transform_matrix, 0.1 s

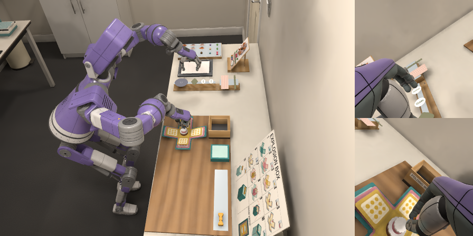R 490 -108 74, 0 -1 -100, 99 12 0, 0, tips 15 38 124, 16 56 125, 6 45 62, -10 43 55. L 532 245 172, 0 0 -100, -100 0 0, 61, tips 14 -9 125, 24 -85 126, 6 -85 125, -10 -40 66. Base. Camera 597 -1232 1269, -8 70 -71, 100 2 -10
right matrix: -0.123 0.992 -0.001 0.490 0.992 0.123 -0.006 -0.108 -0.006 -0.002 -1.000 0.074; gripper: 0.000; thumb: 0.015 0.038 0.124; index: 0.016 0.056 0.125; middle: 0.006 0.045 0.062; ring: -0.010 0.043 0.055
left matrix: 0.000 -1.000 0.002 0.532 -1.000 0.000 0.002 0.245 -0.002 -0.002 -1.000 0.172; gripper: 0.061; thumb: 0.014 -0.009 0.125; index: 0.024 -0.085 0.126; middle: 0.006 -0.085 0.125; ring: -0.010 -0.040 0.066
base: 0.000 0.000 0.000

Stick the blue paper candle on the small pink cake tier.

right matrix: -0.123 0.992 -0.003 0.488 0.992 0.123 -0.003 -0.100 -0.003 -0.003 -1.000 0.073; thumb: 0.016 0.049 0.120; index: 0.018 0.047 0.121; ring: -0.010 0.042 0.056
left matrix: 0.000 -1.000 0.002 0.532 -1.000 0.000 0.002 0.245 -0.002 -0.002 -1.000 0.173; gripper: 0.060; thumb: 0.015 -0.009 0.125; index: 0.024 -0.085 0.125; middle: 0.006 -0.084 0.125
